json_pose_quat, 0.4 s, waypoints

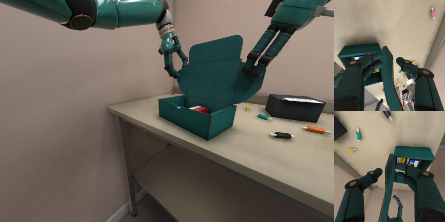R 549 -61 166, 38 26 -89, -84 50 -22, 30, tips 0 -24 145, 12 23 146, -12 23 146. L 692 172 164, 16 -33 -93, 81 -49 32, 29, tips 0 24 145, 12 -23 146, -12 -23 147. Base. Head 22 19. Camera 191 35 161, 88 35 -32, 37 -93 0
{"right": {"position": [0.549, -0.061, 0.166], "rotation": [0.236, -0.501, 0.832, 0.013], "gripper": 0.030, "thumb": [0.000, -0.024, 0.145], "index": [0.012, 0.023, 0.146], "middle": [-0.012, 0.023, 0.146]}, "left": {"position": [0.692, 0.172, 0.164], "rotation": [0.189, 0.862, 0.470, -0.009], "gripper": 0.029, "thumb": [0.000, 0.024, 0.145], "index": [0.012, -0.023, 0.146], "middle": [-0.012, -0.023, 0.147]}, "base": [0.000, 0.000, 0.000], "head": [0.382, 0.325]}

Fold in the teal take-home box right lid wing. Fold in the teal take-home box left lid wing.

{"right": {"position": [0.549, -0.061, 0.167], "gripper": 0.019, "thumb": [0.000, -0.018, 0.145], "index": [0.012, 0.019, 0.146], "middle": [-0.012, 0.018, 0.146]}, "left": {"gripper": 0.019, "thumb": [0.000, 0.020, 0.145], "index": [0.012, -0.018, 0.146], "middle": [-0.012, -0.018, 0.147]}, "head": [0.379, 0.325]}
